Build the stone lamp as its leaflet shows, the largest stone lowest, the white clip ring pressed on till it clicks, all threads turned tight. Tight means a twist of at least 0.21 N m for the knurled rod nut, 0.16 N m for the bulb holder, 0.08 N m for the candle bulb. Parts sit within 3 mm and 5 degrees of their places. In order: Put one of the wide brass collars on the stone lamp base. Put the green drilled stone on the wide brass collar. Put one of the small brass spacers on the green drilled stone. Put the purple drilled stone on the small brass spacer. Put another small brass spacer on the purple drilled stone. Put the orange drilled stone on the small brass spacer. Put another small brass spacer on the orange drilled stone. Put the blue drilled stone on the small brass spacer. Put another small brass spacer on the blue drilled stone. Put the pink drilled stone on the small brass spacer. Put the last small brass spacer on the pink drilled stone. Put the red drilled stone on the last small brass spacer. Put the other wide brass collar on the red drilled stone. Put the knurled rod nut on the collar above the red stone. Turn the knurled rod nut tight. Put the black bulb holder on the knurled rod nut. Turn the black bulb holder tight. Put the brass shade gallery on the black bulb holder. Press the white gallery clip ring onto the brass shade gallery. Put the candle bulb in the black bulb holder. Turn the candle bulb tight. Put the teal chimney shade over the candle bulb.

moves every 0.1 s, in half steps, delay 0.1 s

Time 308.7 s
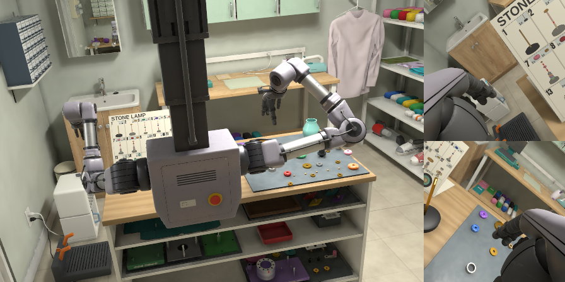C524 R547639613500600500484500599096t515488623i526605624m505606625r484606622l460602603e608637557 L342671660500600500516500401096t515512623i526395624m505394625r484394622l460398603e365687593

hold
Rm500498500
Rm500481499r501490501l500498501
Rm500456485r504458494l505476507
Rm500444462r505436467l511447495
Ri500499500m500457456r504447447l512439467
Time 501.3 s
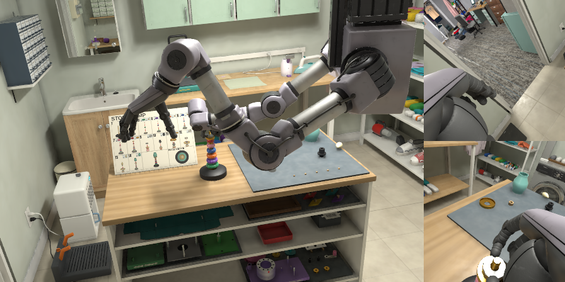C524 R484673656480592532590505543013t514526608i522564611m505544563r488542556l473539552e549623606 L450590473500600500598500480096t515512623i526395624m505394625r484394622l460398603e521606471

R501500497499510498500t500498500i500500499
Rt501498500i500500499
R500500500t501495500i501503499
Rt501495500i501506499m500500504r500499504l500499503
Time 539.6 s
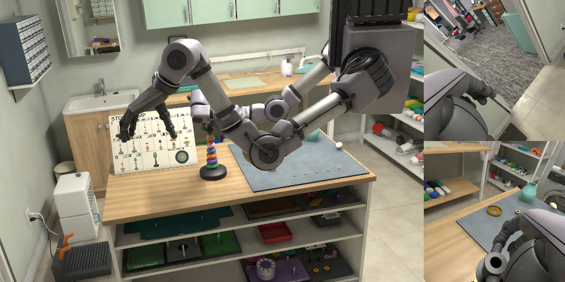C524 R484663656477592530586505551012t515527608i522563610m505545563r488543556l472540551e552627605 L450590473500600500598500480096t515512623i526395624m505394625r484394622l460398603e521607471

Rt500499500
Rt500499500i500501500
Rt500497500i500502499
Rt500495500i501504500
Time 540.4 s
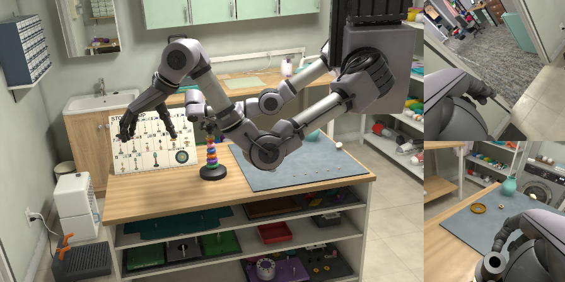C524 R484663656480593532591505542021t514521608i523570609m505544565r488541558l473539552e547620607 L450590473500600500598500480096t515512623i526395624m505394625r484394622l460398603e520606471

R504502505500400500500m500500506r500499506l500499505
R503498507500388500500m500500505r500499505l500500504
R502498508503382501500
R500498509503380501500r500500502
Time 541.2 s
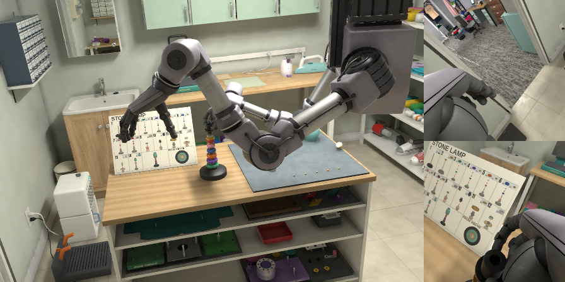C524 R484664656470593479454505589019t515523608i523570610m505544574r489540566l473538559e580648613 L450590473500600500598500480096t515512623i526395624m505394625r484394622l460398603e520606471

R493496503499376503500
R492496502498380501500
R491496500497378499500
R492496497496378500500
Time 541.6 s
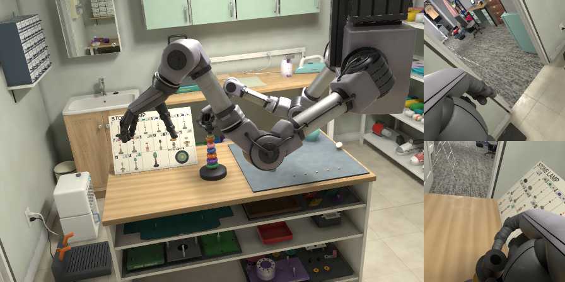C524 R484664656498593464402505520018t515523608i523570610m505543574r489540566l473538559e583642637 L450590473500600500598500480096t515512623i526395624m505394625r484394622l460398603e520606471

R494496496496392502500t500503500i499496500
R496496497499414503500t500504500i499495500
R497500495500428500500t500504500
R497500493500436500500i499495500
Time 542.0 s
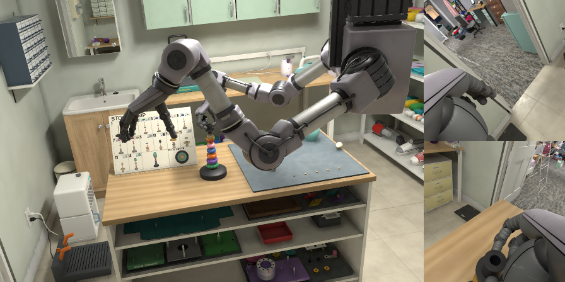C524 R484663656522593470414504449014t515526608i523567610m505543574r489540566l473538559e564625645 L450590473500600500598500480096t515512623i526395624m505394625r484394622l460398603e520606471

R499500494500460500500t500497500i500499500
R500500496502490499500t501504498i500494497m500500499r500500499l500500499
R503502501504522498500t502513495i499489494m500500497r500500497l500500497
R504504503504550498500t503519492i499485491
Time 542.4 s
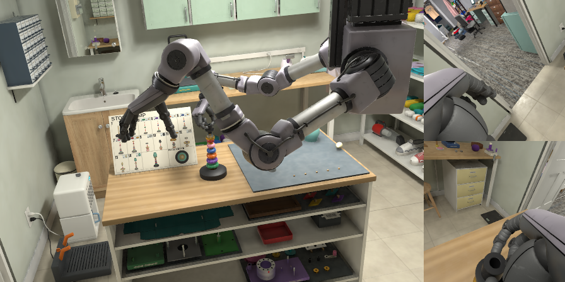C524 R483663655528592474426504432013t515525608i522563609m505543573r489540565l473538559e553612644 L450590473500600500598500480096t515512623i526395624m505394625r484394622l460398603e520606471

R504504503502574499500t502515494i499488494m500500497r500500497
R504504505500592500500t504515494i499487493m500500497r500500497l500500498
R506504504500606500500t504515494m500500497l500500498
R505504502500614500500m500500497r500500497l500500498
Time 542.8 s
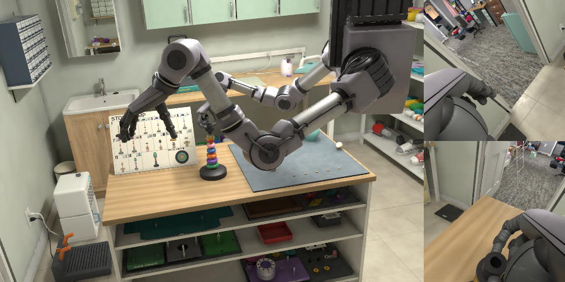C524 R484663656511593464402505483010t513528607i522563609m505543569r489540561l473538556e570631645 L450590473500600500598500480096t515512623i526395624m505394625r484394622l460398603e521606471

R506504499501618502500i499486492m500500497r500501497l500501498
R506504499501622502500
R506504499500620500500m500500497r500501498l500501498
R507504497500624500500
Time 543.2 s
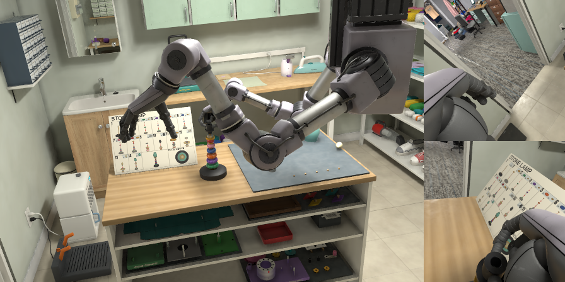C524 R484663656480592468422505563010t513528607i522563609m505543566r488541558l473539553e584645632 L450590473500600500598500480096t515512623i526395624m505394625r484394622l460398603e521606471

R507504497502622499500t505515494m500501498r500501498l500501498
R505504496502622499500
R504502494502624499500
R503502492502620499500
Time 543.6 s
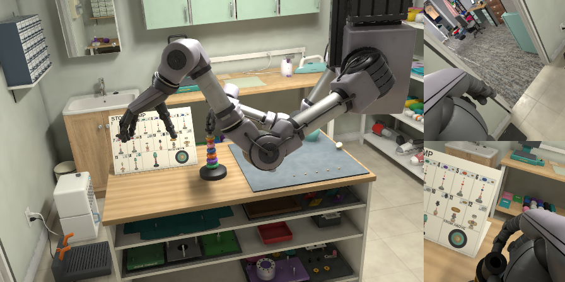C524 R484663656462592494500506600011t513528607i522563609m505544564r488542556l472540551e576646608 L450590473500600500598500480096t515512623i526395624m505394625r484394622l460398603e521606471

R501502493501622497500
R499502494501622497500t505514495i499487493m500501499r500501500
R499502494504606498500t502507498i499493497
R500502496502582499500t500499500i500499500m500499500r500499500
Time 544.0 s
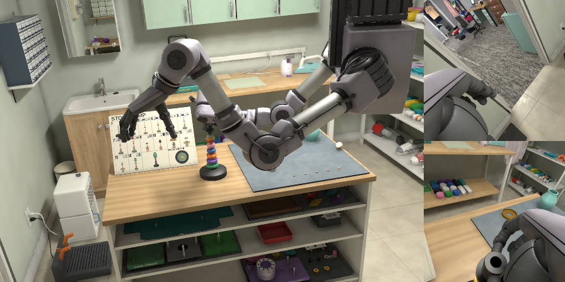C524 R484663656475593528582505557011t514528607i522563609m505545563r488543556l472540551e552627605 L450590473500600500598500480096t515512623i526395624m505394625r484394622l460398603e521606471

R501502497500548500500i500501500m500499501r500499500
R502500499499522498500t500499500
Rt500499500i500501500
Rt500498500i500502500
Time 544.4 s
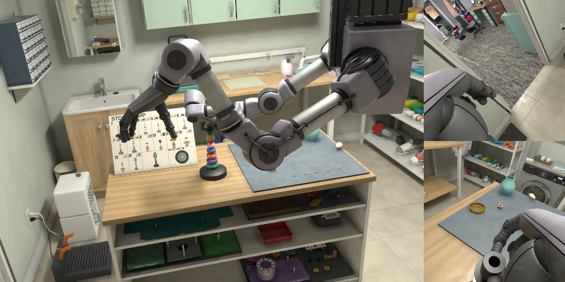C524 R485663656482593533592504538013t513526607i522564609m505544564r488542556l472540551e546619607 L450590473500600500598500480096t515512623i526395624m505394625r484394622l460398603e521606471

Rt500495501i500504500
Rt500495500
R498500501500490500500t500497500
R499502503500456500500t501501500i500502500m500499505r500499505l500499504
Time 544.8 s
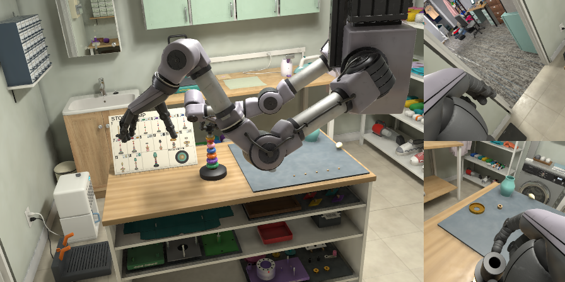C524 R485663656482593533592504539020t513522608i523568609m505544564r488542556l472540551e546619607 L450590473500600500598500480096t515512623i526395624m505394625r484394622l460398603e520606471

R502502504499420503500m500499507r500499507
R506502504500398500500t502502501m500499507r500499508l500499505
R503498505503386501500m500500506l500499504
R501498506501382502500r500500503l500499504
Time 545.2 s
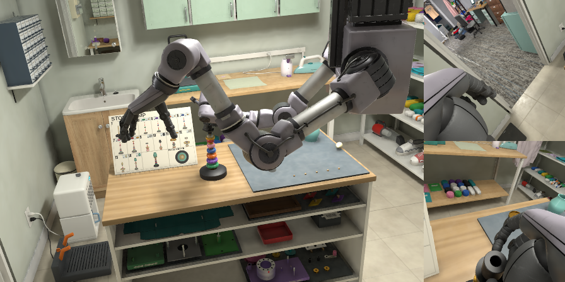C524 R484664656467593516554505584018t515523608i523569609m505543571r489540563l473539556e559634603 L450590473500600500598500480096t515512623i526395624m505394625r484394622l460398603e520606471

R502498508501380502500
R498498510501376502500m500501501
R494496507502376504500
R494496505501378502500
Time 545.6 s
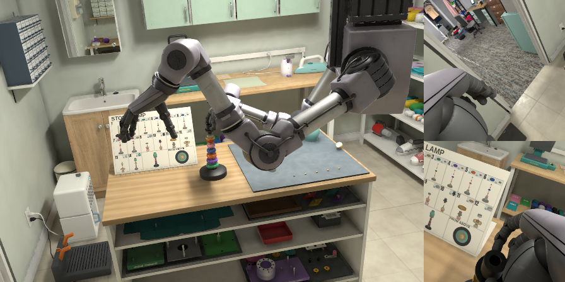C524 R484664656467593484470505595018t515523609i523570609m505543574r489541565l473538559e577647609 L450590473500600500598500480096t515512623i526395624m505394625r484394622l460398603e520606471

R495498503499378503500
R492496502498378501500m500500501
R493494499498380501500
R493496499496380502500
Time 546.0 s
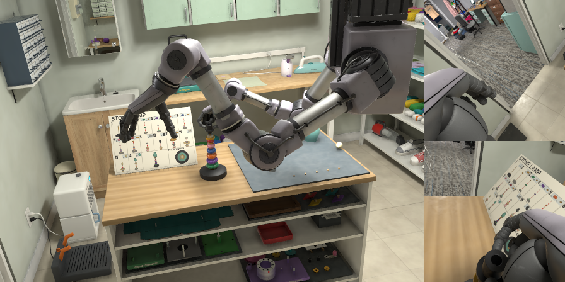C524 R484664656492593465407506536018t515524609i523570609m505544574r489541565l473538559e583645633 L450590473500600500598500480096t515512623i526395624m505394625r484394622l460398603e520606471

R493496499496380502500r500500501
R492494497496396502500t500504500i499496501
R496496495498420501500
R498500496500430500500t500504500i499495500
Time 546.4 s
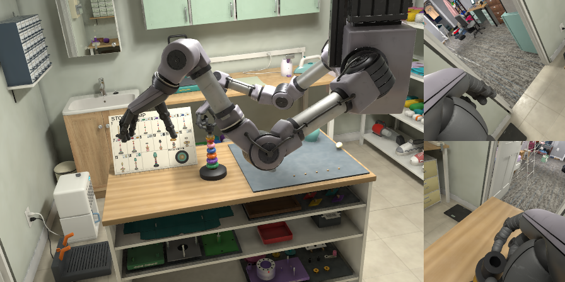C524 R484664656520592467409505459016t515525609i523568610m505543574r489541566l473538559e568628645 L450590473500600500598500480096t515512623i526395624m505394625r484394622l460398603e520606471

R498500496500440500500t500498500i499495500
R498500496503466501500i499495500
R501500497503496501500t500499499i500499499
R504504503502528499500t501508497i500495496m500500498r500500498l500500499
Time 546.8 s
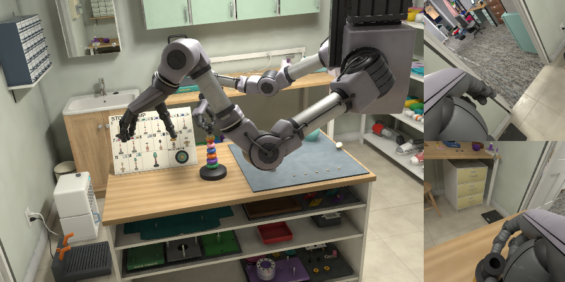C524 R483663655529593476428504430014t515524609i522563610m505543574r489541566l473538559e553612644 L450590473500600500598500480096t515512623i526395624m505394625r484394622l460398603e520606471

R504504505501556497500t501513496i499490494m500500497r500500497l500500497
R504504505502580499500t502516494i499486492
R504502505500594500500t503516494i499485492m500500497r500500497
R506502504500608500500m500500497r500500497l500500498
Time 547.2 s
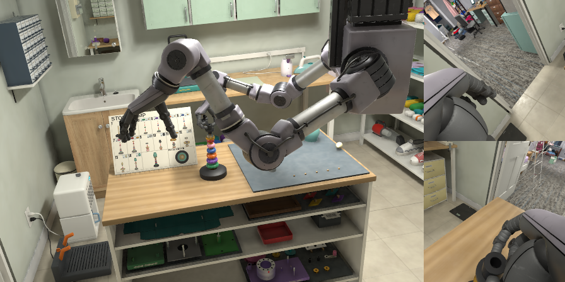C524 R484663656517593467406505468011t515527608i522563609m505544571r489541563l473538557e566627645 L450590473500600500598500480096t515512623i526395624m505394625r484394622l460398603e520606471

R507502501500618500500m500500497l500500498
R508504498501622502500m500500497r500500497l500500498
R508504498501618502500i499484491m500500497l500501498
R507504497501620502500
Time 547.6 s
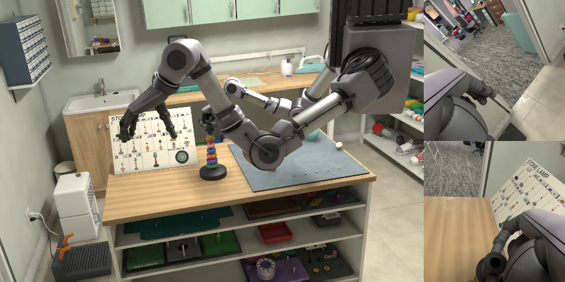C524 R484663656486593465413505549011t515528608i522563609m505544567r489541560l473538554e583643636 L450590473500600500598500480096t515512623i526395624m505394625r484394622l460398603e520606471

R507504497500622500500m500500497r500501497l500501498
R506502495500622500500
R504502494502620499500
R503504492502622499500m500501498r500501499l500501499
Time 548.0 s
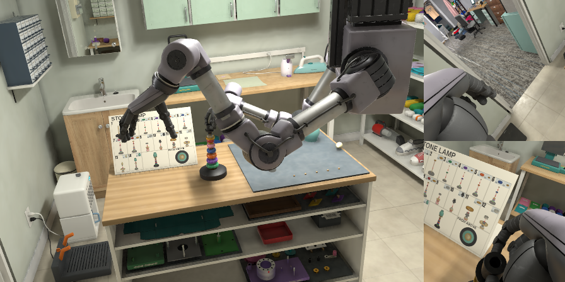C524 R484664656464592488482506598011t515528608i522563609m505544564r488542557l473539552e579648612 L450590473500600500598500480096t515512623i526395624m505394625r484394622l460398603e521606471

R501502493502622499500
R501502493502620499500
R498502492502620499500t502514495i499487493l500501499
R499502494501600497500t501506498i500494497
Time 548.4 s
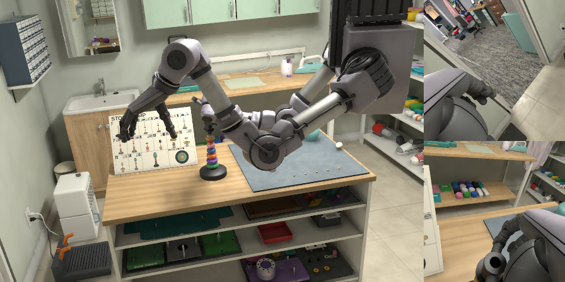C524 R484664656468592521565505576011t515527608i522562609m505545563r488542556l472540551e562637603 L450590473500600500598500480096t515512623i526395624m505394625r484394622l460398603e521606471

R498502496499576498500t500499500i500499500l500499500
R501502497500544500500i500501500l500499501
R502500499500518500500t500499500
Rt500499500i500501500
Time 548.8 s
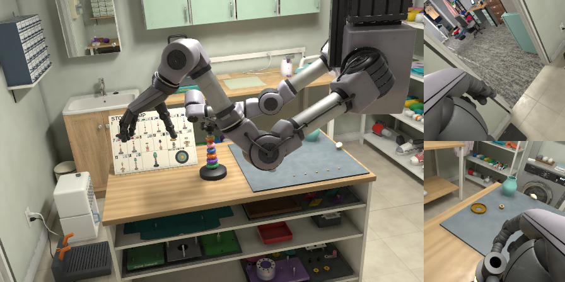C524 R484664656482592534592505538013t515526608i522564609m505545563r488542556l472539551e547620607 L450590473500600500598500480096t515512623i526395624m505394625r484394622l460398603e521606471

Rt500497500i500502500
Rt500495501i500505500
Rt500495500i500504499
R500500500500490500500t500498500i500503500m500499503r500499502l500499502
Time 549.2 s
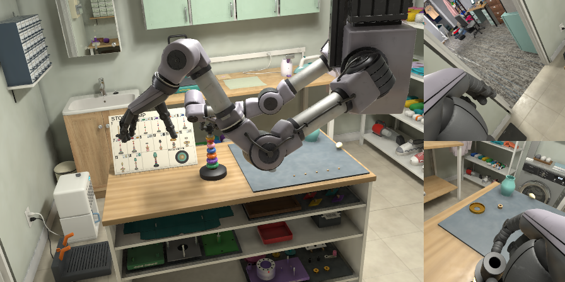C524 R485664656482593533592505538019t515522608i523567609m505545563r488542556l472539552e546620607 L450590473500600500598500480096t515512623i526395624m505394625r484394622l460398603e520606471

R498500501500456500500t500501500i500502500m500499507r500499505l500499504
R501502502498420501500t501502500m500499509r500498506l500498505
R506502504500396500500r500498506l500499505
R503500507503384501500m500500505r500499505
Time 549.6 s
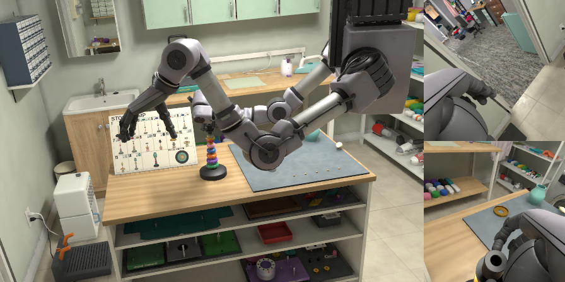C524 R484664656470593522570506571019t515522608i523570609m505543570r489541561l473538556e554629604 L450590473500600500598500480096t515512623i526395624m505394625r484394622l460398603e520606471

R502498508503382501500t500501500l500500502
R500498509501378502500l500500501
R499498507501380502500
R496496506501378502500
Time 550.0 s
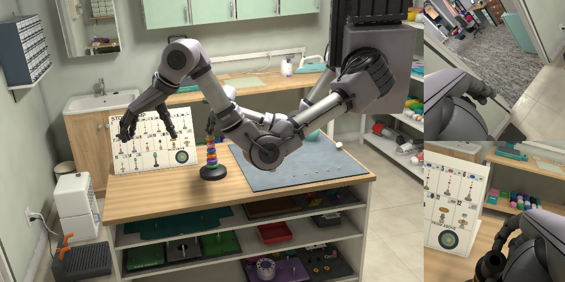C524 R484664656464593492491506599019t515523608i523570609m505543573r489540565l473538559e574645606 L450590473500600500598500480096t515512623i526395624m505394625r484394622l460398603e520606471

R494496505501376502500
R493496503499380503500
R492498502498380501500
R491496500496378502500
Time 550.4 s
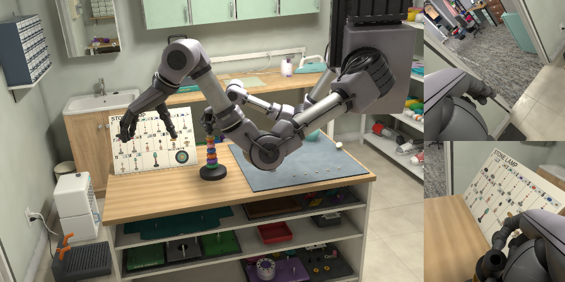C524 R484664656484593467417505556018t515523608i523570609m505543573r489540565l473538559e584647627 L450590473500600500598500480096t515512623i526395624m505394625r484394622l460398603e520606471

R493496499496378502500m500501502
R495496498496378502500i500499500r500500501
R492494497498396501500t500504500i499496500
R493496494498418501500m500500501
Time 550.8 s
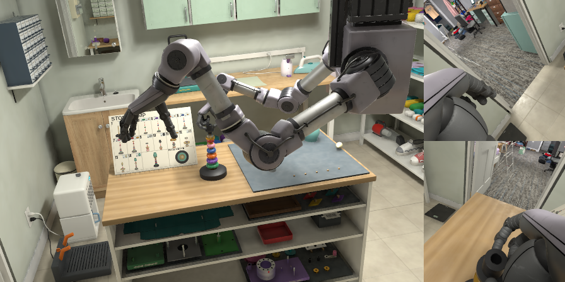C524 R484664656515593465404505472018t515523608i523569609m505543574r489540566l473538559e573633644 L450590473500600500598500480096t515512623i526395624m505394625r484394622l460398603e520606471

R497500495500430500500t500504500i499496500
R500500496500440500500t500498500i499495500
R500498496500466500500
R499500498502496499500t500499500i500499500
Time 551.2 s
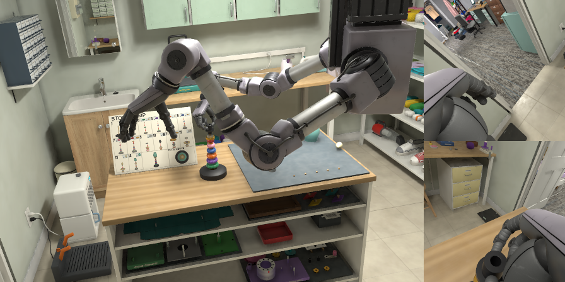C524 R484664656528592475427504431014t515525609i522564610m505543574r489540566l473538559e555615644 L450590473500600500598500480096t515512623i526395624m505394625r484394622l460398603e520606471

R501504502502528499500t501507498i500495497m500500498r500500498l500500499
R504504505502556499500t501513496i499491495m500500497r500500497l500500497
R506502504502580499500t502516494i499487493
R506502504500594500500t503516494i499485492m500500497r500500497
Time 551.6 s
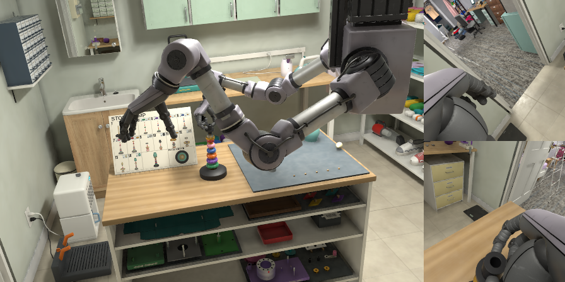C524 R484664656522593470412505452011t514527608i522563609m505543572r489540564l473538557e561622645 L450590473500600500598500480096t515512623i526395624m505394625r484394622l460398603e520606471

R505502502498606501500m500500497r500500497l500500498
R507502501498616501500t503518493i498483491m500500497l500500498
R508502498501620502500m500500497r500500497l500500498
R508502498501622502500m500500497l500501498
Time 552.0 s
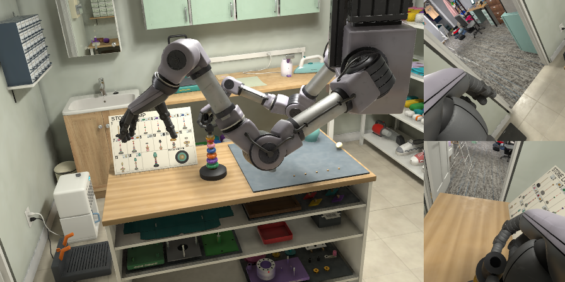C524 R484664656494593463404505528011t514527608i522563609m505543568r489540561l473538555e581640640 L450590473500600500598500480096t515512623i526395624m505394625r484394622l460398603e520606471

R507504497501622502500i499482490m500500497r500501497l500501498
R507504497500624500500
R506504495500622500500m500501497r500501498l500501498
R504504494502620499500
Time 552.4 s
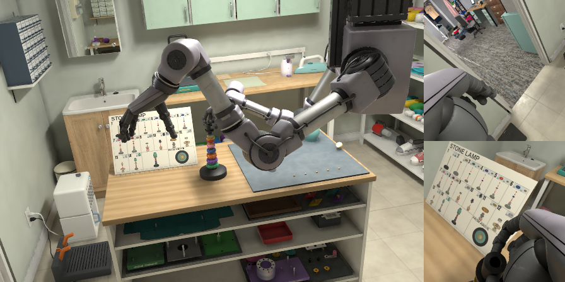C524 R484664656467592481461505592011t514527609i522563610m505543565r488541558l473539553e582648617 L450590473500600500598500480096t515512623i526395624m505394625r484394622l460398603e521606471

R503504492501622497500r500501498l500501499
R501504493501620497500
R500504491502620499500
R498504492502618499500t503516493i499485491m500501500r500501500l500501500
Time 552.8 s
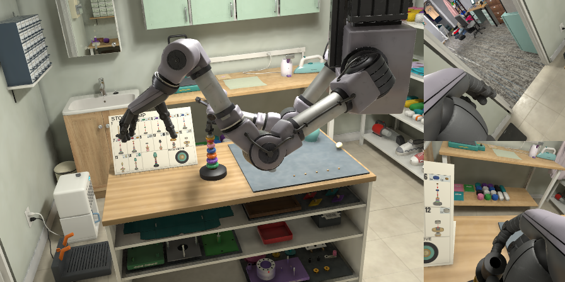C524 R484664656465593513547506588011t514527609i522563610m505544563r488542556l472540551e567640603 L450590473500600500598500480096t515512623i526395624m505394625r484394622l460398603e521606471

R499502494502600499500t501507498i499493497
R500502496501578497500t500499500i500499500m500499500r500500501l500499500
R501502497499544498500i500501500m500499500r500499500l500499500
Rt500499500
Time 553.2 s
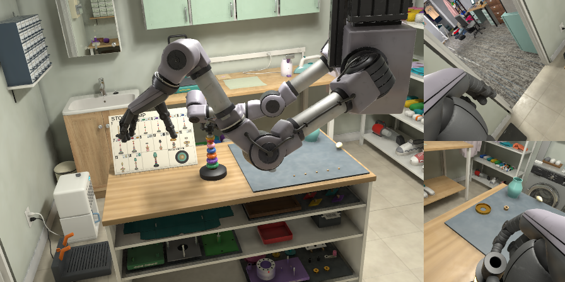C524 R484664656481593533591504541012t514526609i522563610m505544563r488542556l472540551e548622606 L450590473500600500598500480096t515512623i526395624m505394625r484394622l460398603e521606471

Rt500499500i500501500
R500500500500500500500t500497500i500502500
Rt500494501i500506500m500500502r500499502l500500502
Rt501494500i501506499m500500506r500499505l500499505
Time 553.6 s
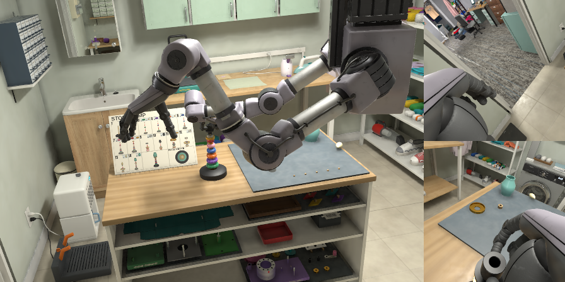C524 R485664656482593533592504538016t514524608i523565610m505544563r488542556l472539551e546620607 L450590473500600500598500480096t515512623i526395624m505394625r484394622l460398603e520606471

Rt501499500i500504500m500500507r500498506
R500500500500492500500t501502500i500501500m500500506r500499506l500499505
R501502502500456500500t501503500m500500505r500500505l500499504
R504502503498420501500m500500504r500500504
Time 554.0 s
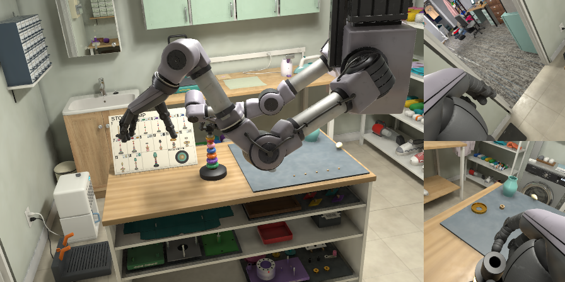C524 R484664656480593532590505544020t515522609i523570610m505544571r489540563l473538557e547620607 L450590473500600500598500480096t515512623i526395624m505394625r484394622l460398603e520606471

R508502503500396500500
R503498507503386501500
R502500508503382501500
R501500511501380502500
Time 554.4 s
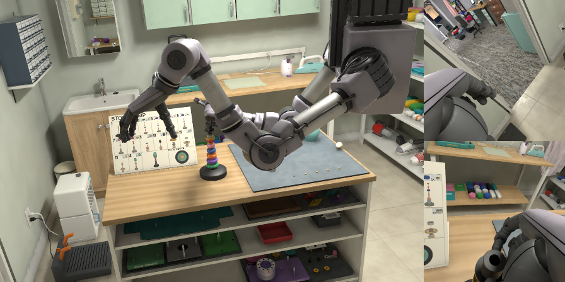C524 R484664656464593508535505594019t516523609i523570610m505544574r489540566l473537559e565639603 L450590473500600500598500480096t515512623i526395624m505394625r484394622l460398603e520606471

R500498509501378502500
R496496506501378502500
R494498505499380503500
R494498505499378503500
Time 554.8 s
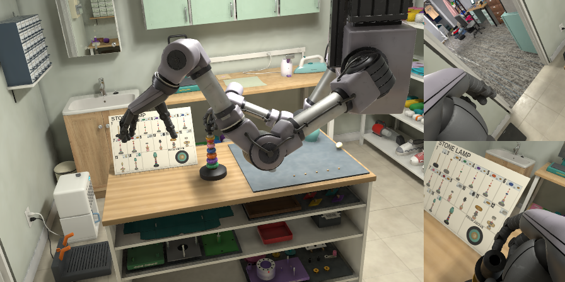C524 R484664656471593478450505586019t516523609i523570610m505544574r489540566l473537559e581648614 L450590473500600500598500480096t515512623i526395624m505394625r484394622l460398603e520606471

R493496503498376501500
R491496500498378501500
R491496500496380502500m500500501
R493496499496384500500
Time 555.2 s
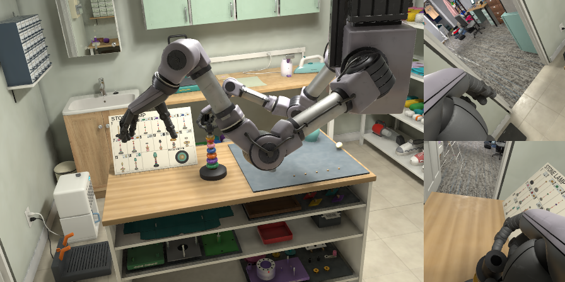C524 R484665656500593464401505514019t516523609i523570610m505544574r489540566l473537559e582642638 L450590473500600500598500480096t515512623i526395624m505394625r484394622l460398603e520606471

R493496499496398502500
R494496496498422501500m500500501
R498500496500432500500
R496498497500440500500t500501500i500498500
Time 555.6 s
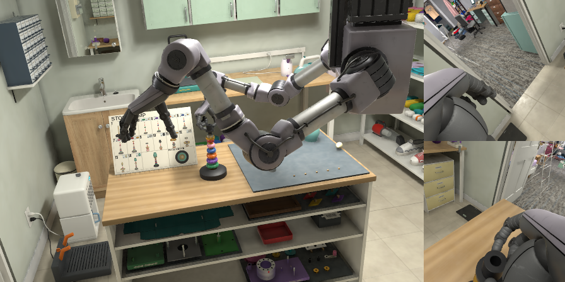C524 R484664656523592470415505448019t516523609i523570610m505544575r489540566l473537559e563624645 L450590473500600500598500480096t515512623i526395624m505394625r484394622l460398603e520606471

R499498498500464500500t500505500i500495500
R501498497502486499500
Ri500495500
Rt500497500i500495500
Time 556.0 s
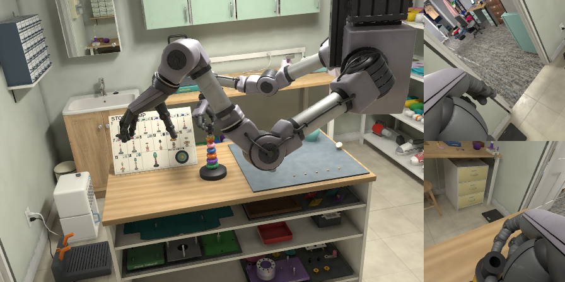C524 R484664656529593476429505430014t516526609i523566610m505544575r489540566l473537559e552611644 L450590473500600500598500480096t515512623i526395624m505394625r484394622l460398603e520606471

Ri500495500
Rt500502498i500497498m500500499
Rt501512496i499490494m500500497r500501498l500500498
Rt502520492i499484489r500500497
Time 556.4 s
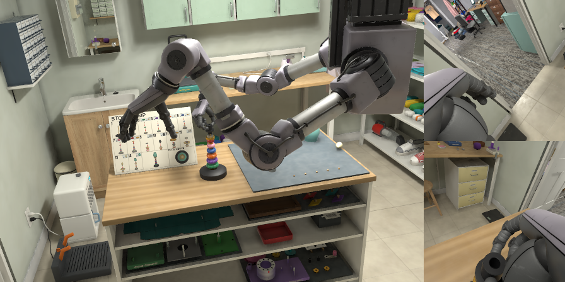C524 R483664655529593476429505430013t516525608i522562610m505543574r489540566l473537559e552611643 L450590473500600500598500480096t515512623i526395624m505394625r484394622l460398603e520606471

Rt502520492i498483489m500500497l500500497
R501502502500504500500t503516494i499485492m500500497r500500497
R499502503500516500500i499484492m500500497r500500497l500500498
R500502504500534500500t504518493i499482490m500500497l500500498
